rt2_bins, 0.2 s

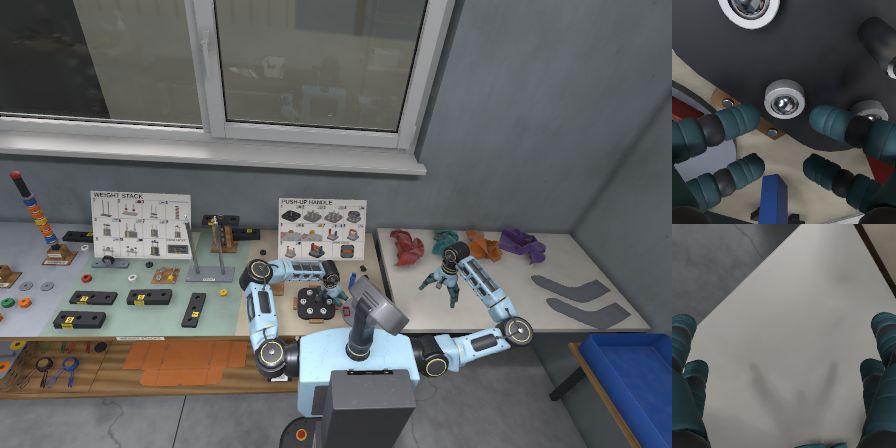R 378 -382 207, -1 0 -100, 65 76 -1, 112, tips 19 -66 131, 19 66 131, -19 66 131, -19 -66 131. L 494 7 21, 17 -17 -97, 71 71 0, 26, tips 19 22 109, 19 -21 109, -19 -20 109, -19 20 109. Base. Camera -457 186 1236, 76 -12 -64, -7 -99 10

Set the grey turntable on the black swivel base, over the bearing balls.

0 128 128 128 128 128 128 0 128 128 128 128 128 128 128 128 128 128 128 128 128 128 132 128 128 128 196 128 128 128 128 128 128 128 128 128 128 128 128 128 128 128
